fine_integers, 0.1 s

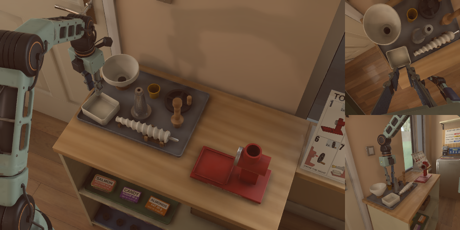R 475 334 181, 0 -1 -100, 21 -98 0, 26. Base. Camera 73 -529 1346, 37 43 -83, 75 -66 0
47479,33422,18103,31195,3288,-42,2557,0,0,0

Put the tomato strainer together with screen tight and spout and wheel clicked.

47480,37453,14703,31213,3703,124,2558,-5,-30,0
